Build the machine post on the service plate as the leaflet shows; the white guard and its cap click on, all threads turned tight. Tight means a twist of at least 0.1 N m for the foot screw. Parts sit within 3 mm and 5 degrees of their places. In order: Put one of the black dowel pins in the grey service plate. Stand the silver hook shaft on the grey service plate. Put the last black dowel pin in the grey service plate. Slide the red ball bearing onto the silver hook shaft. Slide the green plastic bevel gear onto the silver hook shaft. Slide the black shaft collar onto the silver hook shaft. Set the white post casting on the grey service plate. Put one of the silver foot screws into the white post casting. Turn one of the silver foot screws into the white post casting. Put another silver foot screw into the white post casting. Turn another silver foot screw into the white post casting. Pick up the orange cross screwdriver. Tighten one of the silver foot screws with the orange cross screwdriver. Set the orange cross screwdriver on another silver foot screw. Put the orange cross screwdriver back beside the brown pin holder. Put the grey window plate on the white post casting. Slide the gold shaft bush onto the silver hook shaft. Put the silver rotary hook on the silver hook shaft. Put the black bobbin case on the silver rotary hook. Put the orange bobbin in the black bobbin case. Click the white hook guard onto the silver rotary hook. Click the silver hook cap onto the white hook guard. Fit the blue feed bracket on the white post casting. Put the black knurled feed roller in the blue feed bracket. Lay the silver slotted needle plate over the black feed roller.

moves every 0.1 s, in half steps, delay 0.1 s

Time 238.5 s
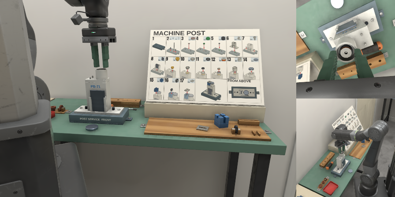C516 R460526435501600500411501545030e425427360

R491472469500498500500
R484490444500494500526
R485512434500490500500
R490534439500488500500
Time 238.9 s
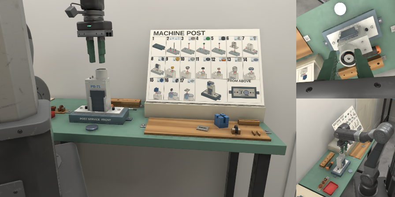C516 R458524426501600501409501541030e422428349

R491558447498486500500
R488578451498486500500
R485592458500488502500
R484598464500490502500
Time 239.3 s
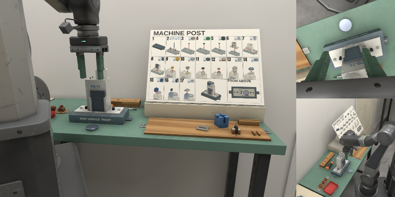C516 R456539415500600500405500532056e421428347

R488600480500494500500
R495598493
R498590500
R498578500
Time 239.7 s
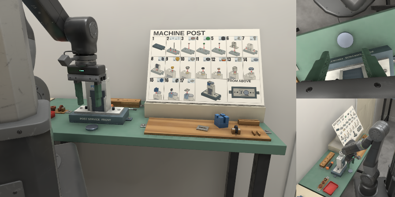C516 R454560412500600500405500530056e426427365

R500556500
R500536500
R500518500
hold
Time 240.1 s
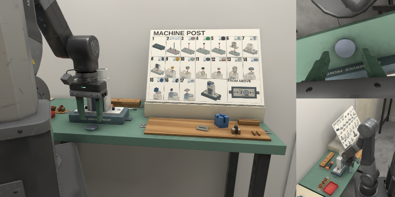C516 R454569413500600500405500530056e429428378

hold
hold
R500516500
R500532498
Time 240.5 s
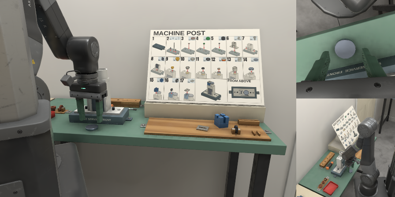C516 R454570412500600500405500530056e430429380

R500534498
R500524500
R500512500
hold
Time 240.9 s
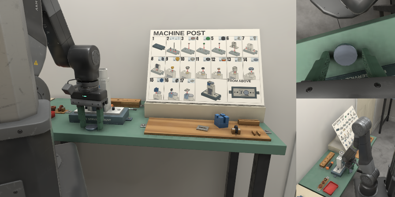C516 R454576412500600500405500530056e432430389

R498500498
R498500498500498500476
hold
R500500500
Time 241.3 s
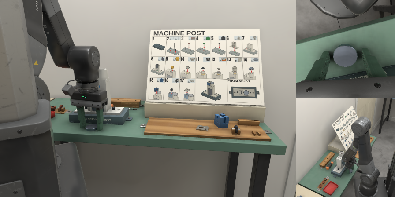C516 R454576412500600500404500529056e432431389

hold
hold
hold
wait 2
R500482500500500500490
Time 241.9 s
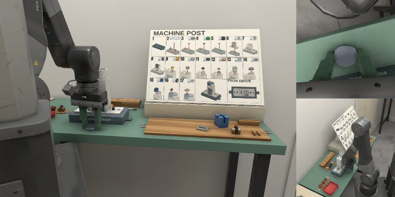C516 R454576412500600500404500529040e432431389

R500460500
R498436498
R498416500
R500400498
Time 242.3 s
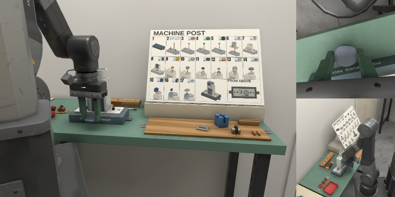C516 R454563412500600500404500529040e427427369

R500392502
R506388511
R512388524498496500500
R519390539498490500500
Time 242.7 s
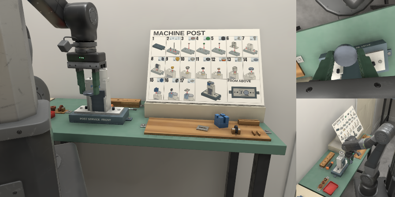C516 R456540414500600500404500528040e421428347

R521396551500488500500
R511424551500486500500
R500454551500484500500
R505480564500486500500
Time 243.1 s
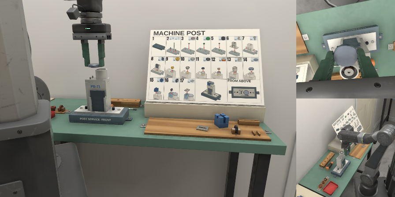C516 R458523425500600500402500518040e422428348

R513494577500490500500
R515506564500494500500
R509508541500496500500
R503506518
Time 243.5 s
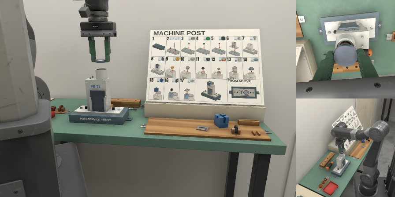C516 R461523437500600500401500513040e425427361

hold
hold
hold
hold
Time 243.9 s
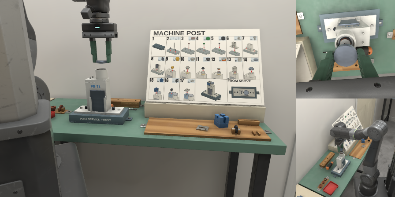C516 R461524438500600500401500512040e425427362

hold
R500500498
R499504494
R499506492
R496506490
R496508490
R497508492
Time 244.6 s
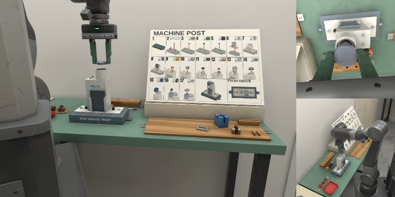C516 R461525436500600500401500512040e425427361

R499508494
R499510496
R498510498
R498510500
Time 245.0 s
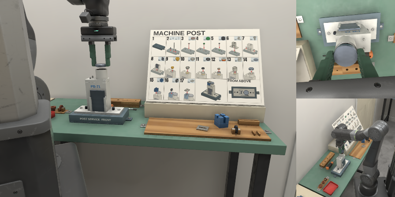C516 R460527435500600500401500512040e425427361

R500510500
R500512500
R498512500
R498514500
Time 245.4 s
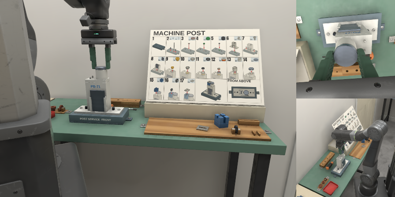C516 R460529435500600500401500512040e425427362

R498516500
hold
hold
R500506500
R500500500
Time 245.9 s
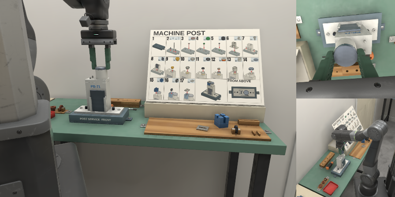C516 R460529435500600500401500513039e425427362

R500498500
R500496500
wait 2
R500498500500500500511
R500500500
hold
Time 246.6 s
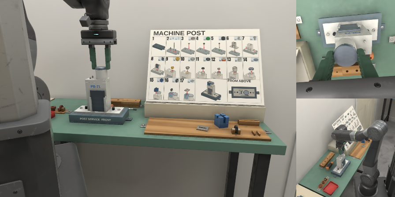C516 R460529435500600500401500513039e425427362

hold
hold
R498500498
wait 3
R500480500
R504462499
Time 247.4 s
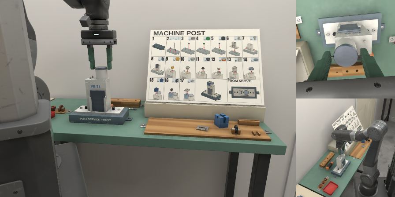C516 R460529435500600500401500513050e425427361

R529460493500506500500
R559472488500514500497
R582496484500520500500
R596520482500526500500
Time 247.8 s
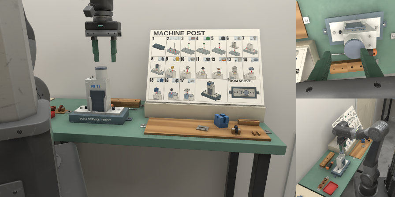C516 R469522434499600500402499519050e425427362

R602532481500532498500
R604534480500536498500
R604534478500538498500
R604534478500540498500
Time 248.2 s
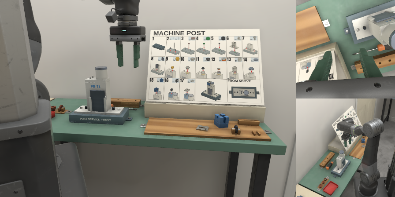C516 R491528429499600500409499542047e433428373

R604532478500542498500
R602534479498542498500
R602534481498542498500
R602534481500542498500
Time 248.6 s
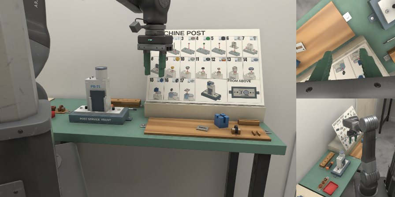C516 R513535425499600500426499567047e447431383

R602534479500542498500
R602534479500542498500
R602532481500540498500
R602532481500536498500
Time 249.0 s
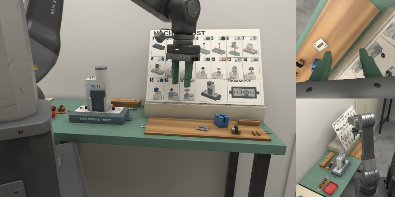C516 R535543420499600500450500587047e464438389

R602532479500534498500
R598534479500530498500
R584542484500524498500
R565548487500518498500
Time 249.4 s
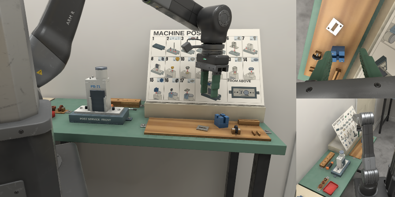C516 R557550416499600500472500596047e481447393

R535544492500510498500
R510534498
R498518500
hold
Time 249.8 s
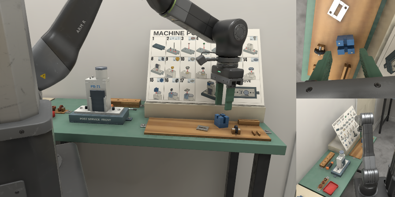C516 R563559415500600500478500598047e487452394

R498500500
hold
R498502500
R498512500
R498524500
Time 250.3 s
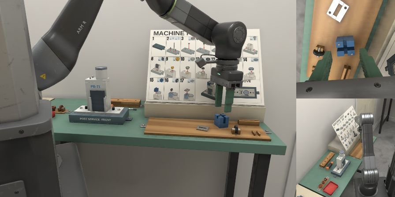C516 R563560415500600500478500598047e487452394

R498532500
R498534498
R498528498
R498516500
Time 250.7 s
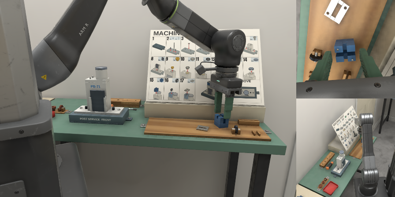C516 R563567414500600500478500598047e490455396

R498506500
hold
hold
R498498500500500500478
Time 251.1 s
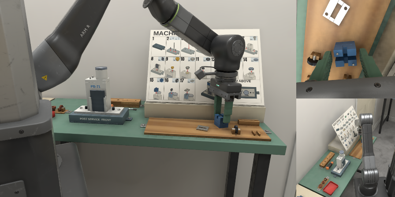C516 R563568414500600500478500598047e490455396

hold
hold
hold
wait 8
R490484502
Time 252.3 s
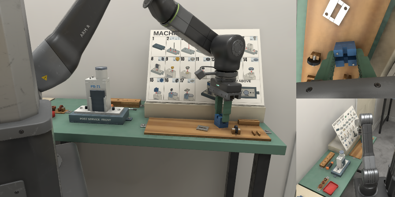C516 R563568414500600500478500598035e490455396

R478468504500502500500
R453456508
R427454512500504500500
R410448517500506500500
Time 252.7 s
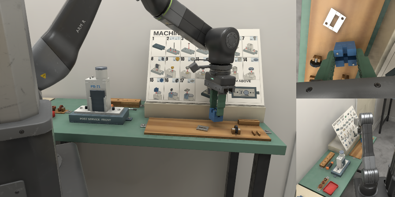C516 R554561416500600500480500598035e481448394

R402446519500508500500
R400446519500508502500
R400448519500508502500
R400448519500510500500
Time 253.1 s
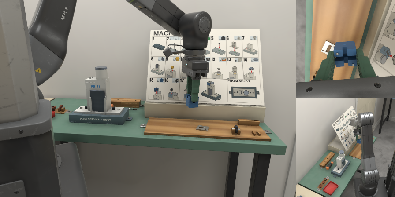C516 R534550420500600500485500599035e464438390

R398446519500510500500
R398446519500510502500
R400446519500510502500
R400446519500510502500
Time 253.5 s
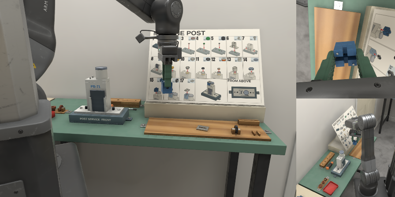C516 R512538424500600500493500600035e446431383

R398446519500510502500
R398446519500512502500
R398446519500512500500
R398446519500510500500
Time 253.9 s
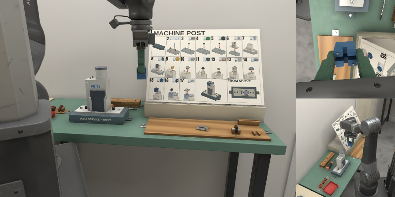C516 R491527429500600500501500600035e431428371

R400446521500508502500
R400446519500508502500
R400446519500510502500
R398448519500508502500
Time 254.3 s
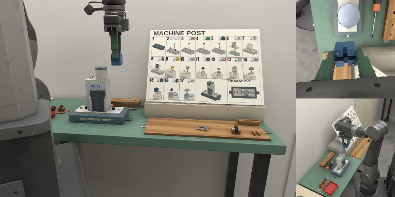C516 R470516433500600500508500600035e424427358

R400454521500506502500
R416484518500506502500
R436516515
R463534510
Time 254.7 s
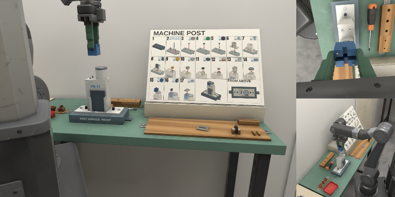C516 R452512436500600500512500599035e424428352

R487536504
R498522500
hold
R500498500
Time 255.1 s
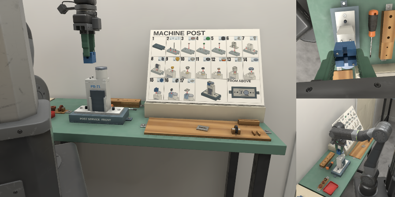C516 R450518437499600500512500599035e424428354

hold
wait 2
R500514500500502498500
R500532500
R500546500
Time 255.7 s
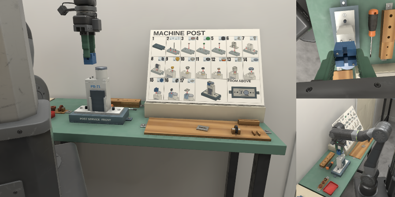C516 R451521437500600500513500599035e425427355

R498548500
R498538500
R500524500
R500516500
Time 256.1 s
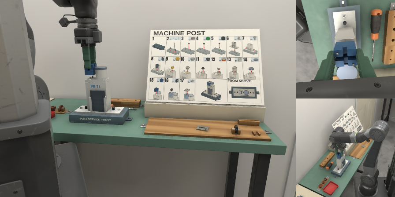C516 R451529437500600500513500599035e425427359

R500512500
R498510500
R498508500
hold
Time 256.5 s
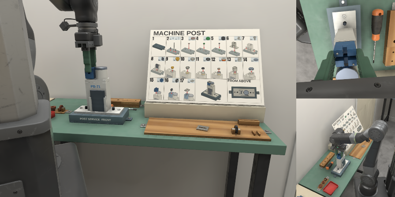C516 R451531437500600499513501599035e425427361

R500502500
hold
hold
R500500500500502500510
R500500500500502500509
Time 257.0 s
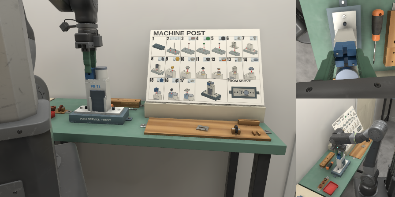C516 R451532437500600499513501599035e425427361

hold
hold
hold
hold
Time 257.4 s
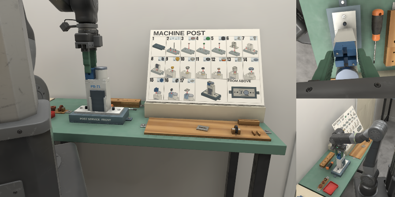C516 R451532437500600499514501599044e425427361

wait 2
R498480498
R502460498500498500500
R515440495500494500500
R535438490500490500500
